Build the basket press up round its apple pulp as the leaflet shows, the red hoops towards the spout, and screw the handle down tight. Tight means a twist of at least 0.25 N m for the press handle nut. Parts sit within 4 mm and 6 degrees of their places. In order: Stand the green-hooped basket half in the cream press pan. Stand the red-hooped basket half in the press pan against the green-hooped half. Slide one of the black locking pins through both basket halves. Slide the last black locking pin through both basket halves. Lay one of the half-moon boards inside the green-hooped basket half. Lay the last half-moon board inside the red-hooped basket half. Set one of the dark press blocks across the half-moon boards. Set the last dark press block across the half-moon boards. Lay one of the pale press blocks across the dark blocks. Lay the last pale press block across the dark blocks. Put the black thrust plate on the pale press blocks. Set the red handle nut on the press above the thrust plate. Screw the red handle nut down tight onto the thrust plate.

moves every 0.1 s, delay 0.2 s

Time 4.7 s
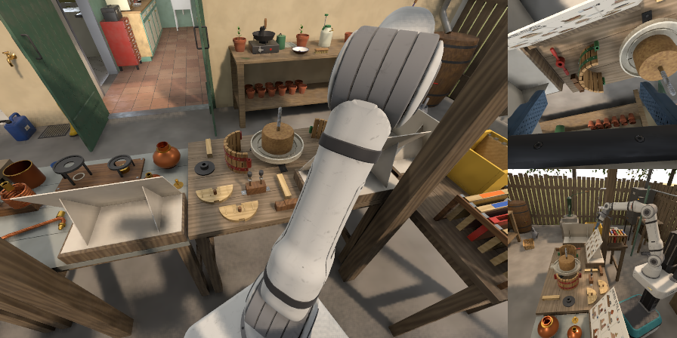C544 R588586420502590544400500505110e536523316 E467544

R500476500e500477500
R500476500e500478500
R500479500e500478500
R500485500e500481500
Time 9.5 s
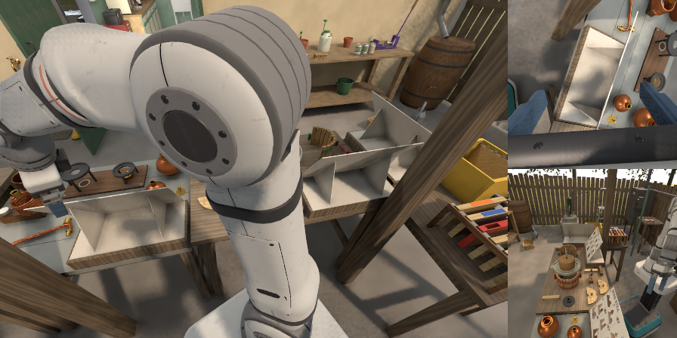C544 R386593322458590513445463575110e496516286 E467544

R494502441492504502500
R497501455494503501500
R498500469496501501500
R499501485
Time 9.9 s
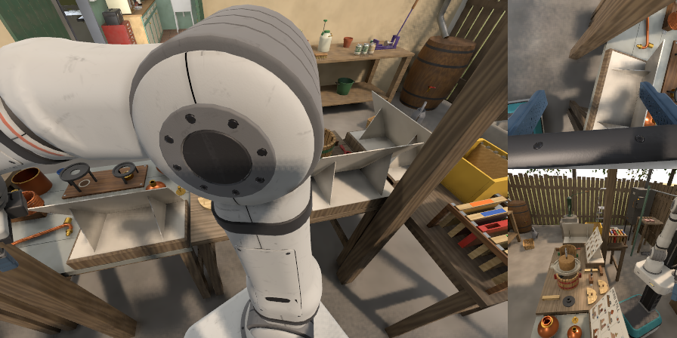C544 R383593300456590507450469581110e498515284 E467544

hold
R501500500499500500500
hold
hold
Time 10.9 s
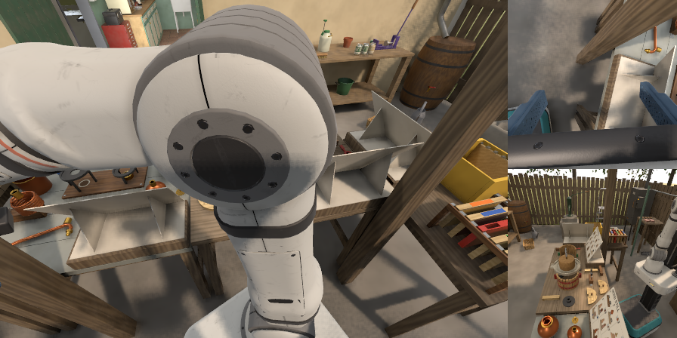C544 R383594294456590505450471582110e498515283 E467544

B500500453
R500500501 B500500445
B500500436
B500500427
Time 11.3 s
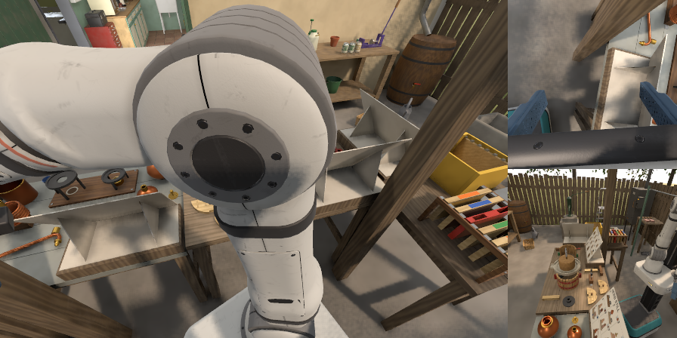C544 R383594294456590505450471582110e499515283 E467544

R500500501 B501499419
R500500501500501500500 B501499411
R500500501 B500499404
B501499397
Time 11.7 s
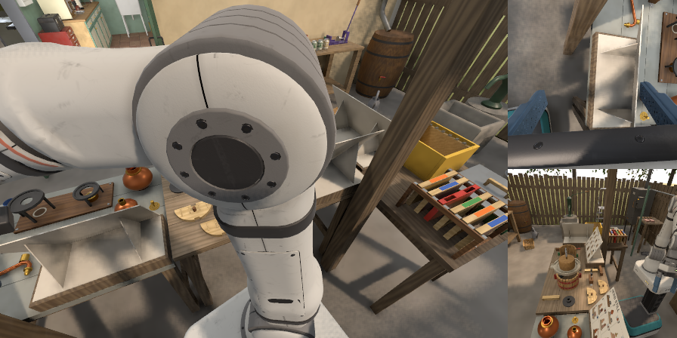C544 R383594295456590505451471582110e499515283 E467544

R501500501 B501498390
B500499384
B499499378
B501496376
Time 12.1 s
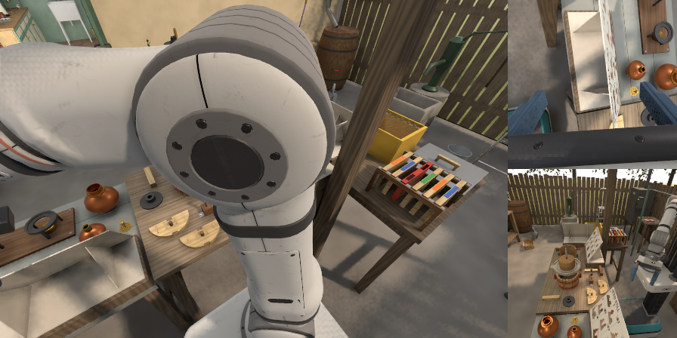C544 R383594295456590505451472583110e499515282 E467544

B503495377
B499500380
R498500492 B499498378
B503491390
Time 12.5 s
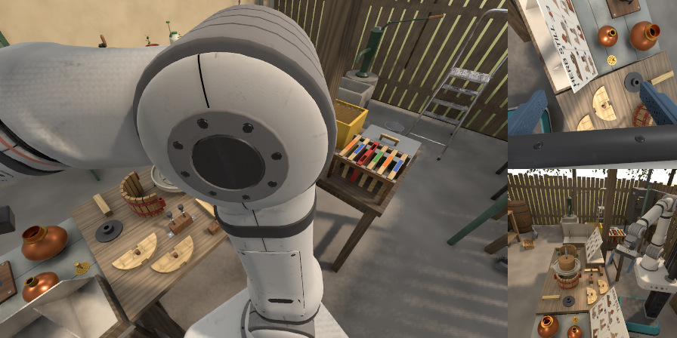C544 R383594294456590504451472583110e498515280 E467544

B501493386
B500496383
B503490389
B503489391
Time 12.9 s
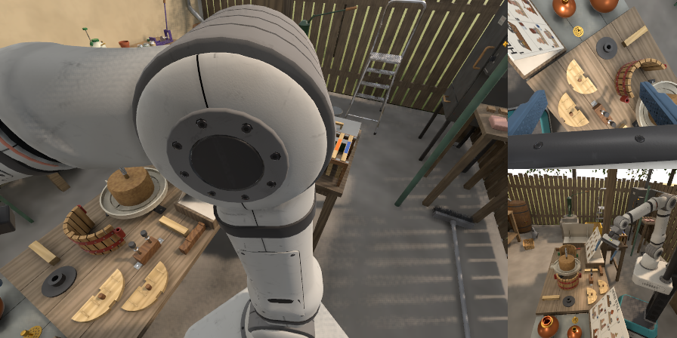C544 R383594295456590505451472582110e499515283 E467544

B500493391
B500491391
B504485405
B502489411
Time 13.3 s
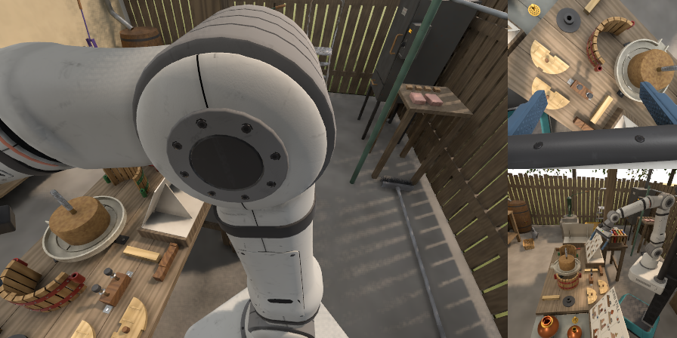C543 R383594296456590505451471582110e500515287 E467544

B500490411
B502484423
R503499506 B500485429
B497487427
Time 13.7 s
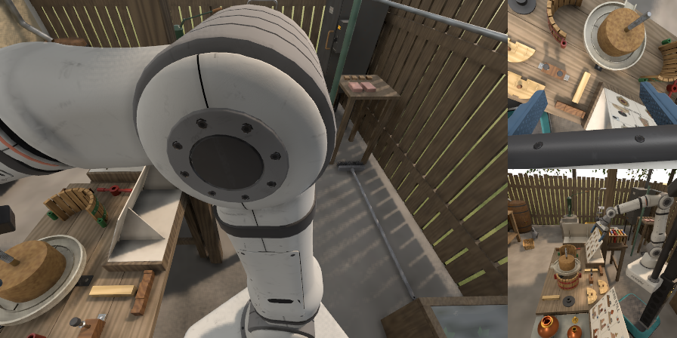C543 R383594295456590505451471582110e499515286 E467544

B497484432
B498482441
B496483444
B496482449
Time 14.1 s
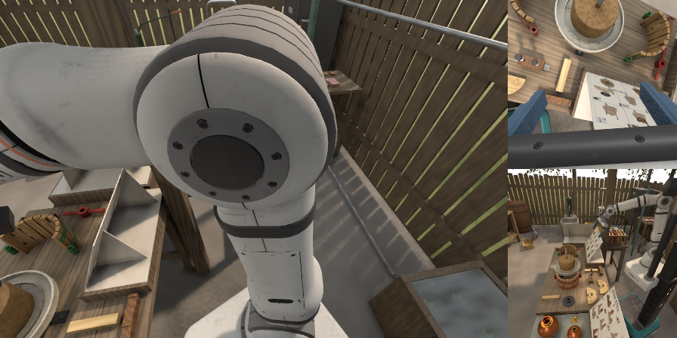C543 R383594295456590505451471582110e499515284 E467544

B497481461
R501500503 B497481470
R500500499500499500500 B496481477
B497481486
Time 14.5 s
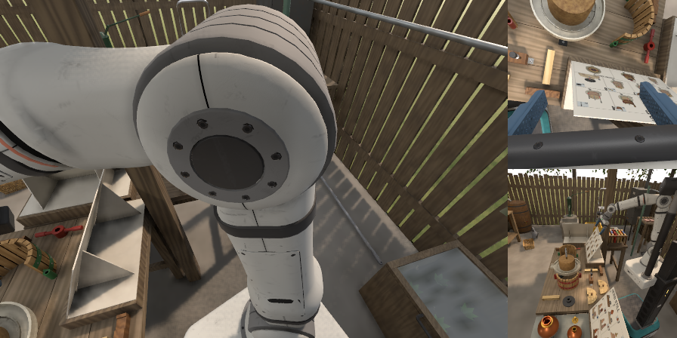C544 R383594295456590505451472583110e498515282 E467544

B504480491
R500500501 B515480495
R498501502 B526482507
R498501500 B534484516
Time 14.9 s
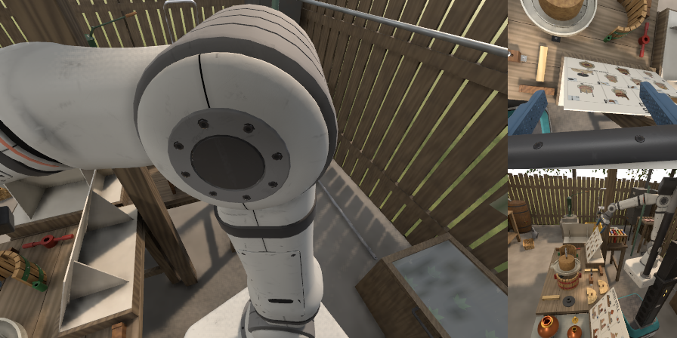C544 R383593295456589505451471582110e498515285 E467544

B539485518
B542485518
B541486519
R499500500 B537486519
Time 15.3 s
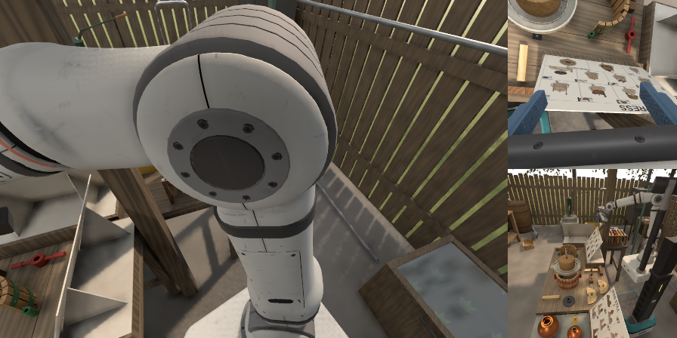C544 R383594294456590505450471582110e497515285 E467544

B530487519
B520487519
B509487519
hold
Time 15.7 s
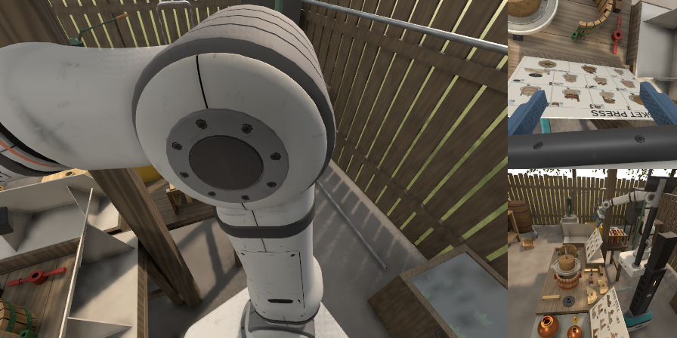C544 R383594294456590504450472582110e498515283 E467544

hold
hold
hold
hold
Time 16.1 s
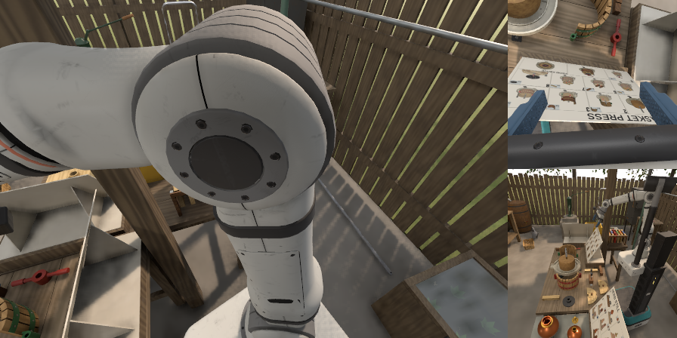C544 R383593294456590505450471582110e498515283 E467544

hold
hold
hold
hold
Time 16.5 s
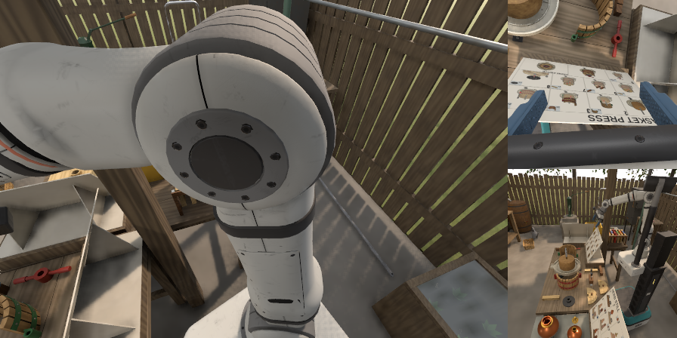C544 R383594294456590505450471582110e498515283 E467544

hold
B500500501
B501500506
B501500513
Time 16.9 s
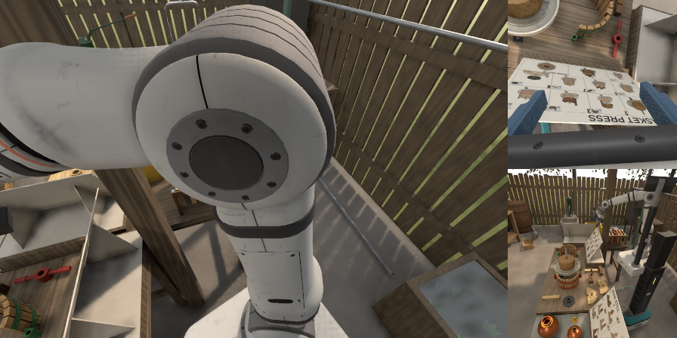C544 R383594294456590505450471582110e498515283 E467544

B502500524
B505501535
R499500500 B507501547
R499501499 B509501559
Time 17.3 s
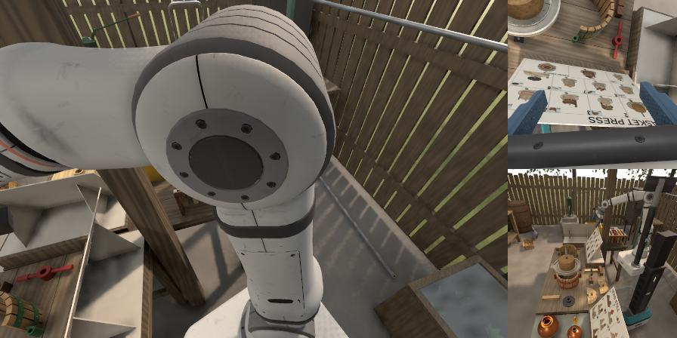C544 R383593294456590505450471582110e498515283 E467544

B511501569
B514502580
R499500500 B515502590
B516502598
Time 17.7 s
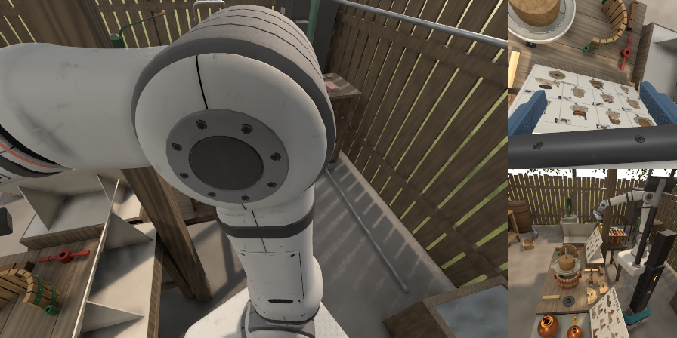C544 R383593294456590505450471582110e497515283 E467544

B517503607
R500500499 B519505611
B519505616
R500500500500499500500 B519504621
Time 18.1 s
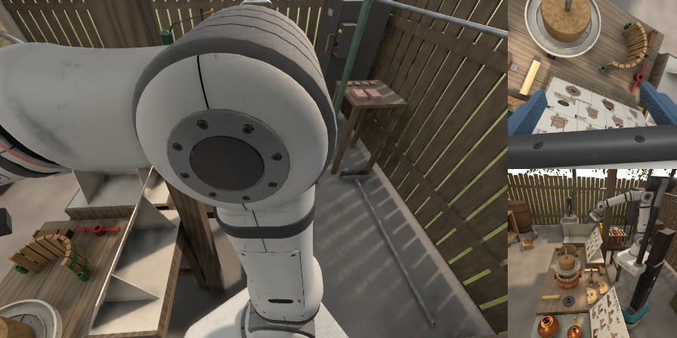C544 R383593294456589505451471582110e498515283 E467544

R504497498 B521507624
B524510619
B519504609
B516503608
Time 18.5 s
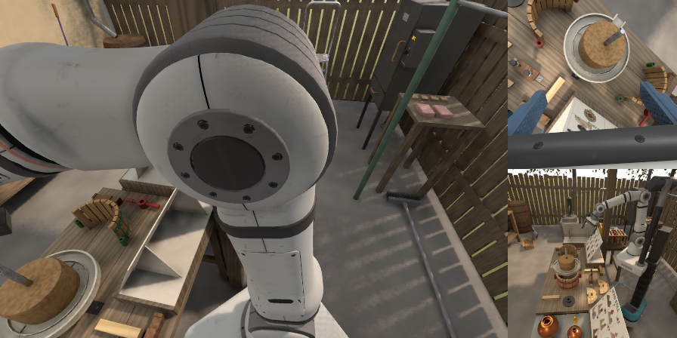C544 R382592293455589504450471582110e496515283 E467544

R508494498 B518508603
B516509596
B512504587
B515507589
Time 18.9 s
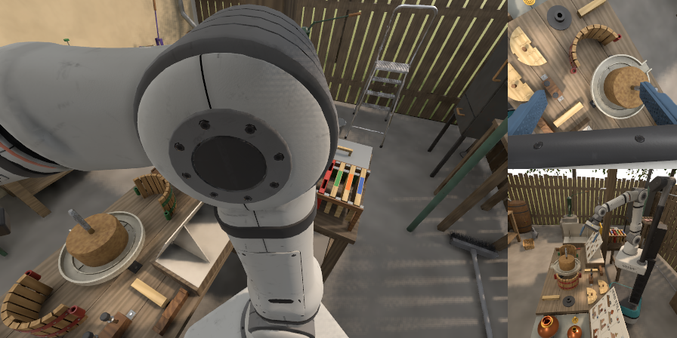C544 R383594293456590504450471582110e499515282 E467544

B518513573
R486509504 B513507557
B511504555
B512507556
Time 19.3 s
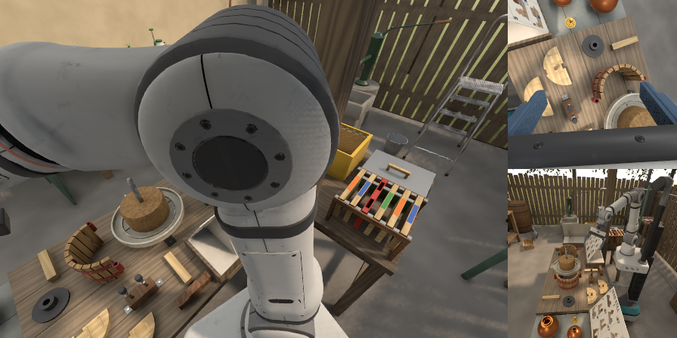C544 R383594293456590504450471581110e500515283 E467544

B510508550
B506505544
R508495499500501501500 B504506542
R503498499 B503508533
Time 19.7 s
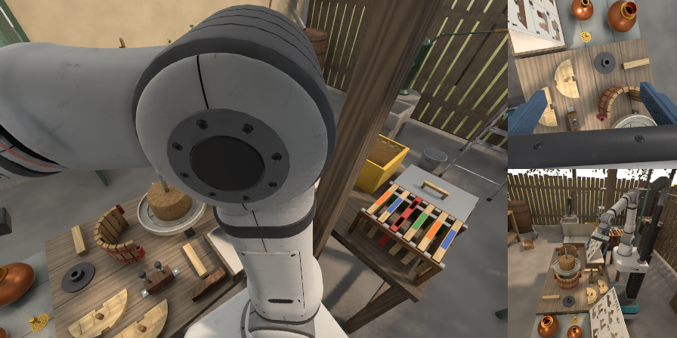C544 R383595294457590504450472582110e500515282 E467544

R495504501 B501508528
B500508519
hold
R499500501
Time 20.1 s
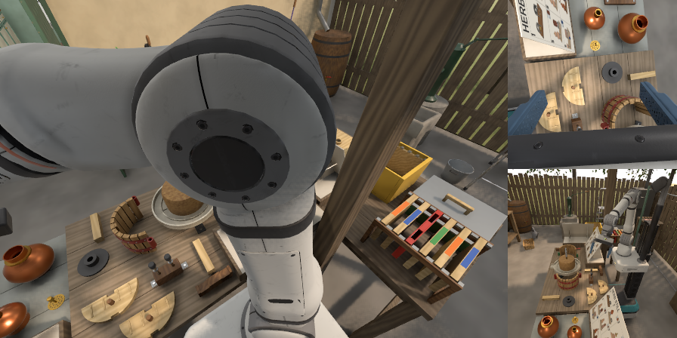C544 R383594294456590505451472582110e499515282 E467544

hold
hold
hold
hold
